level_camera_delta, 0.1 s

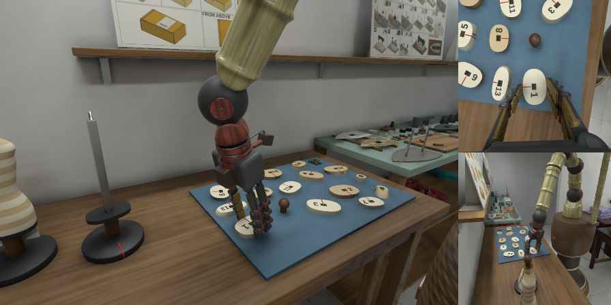R 49 319 442, 21 96 19, 65 0 -76, 55. Camera 355, 0 34 94, 100 -1 0

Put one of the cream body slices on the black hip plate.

R498490500500501500496
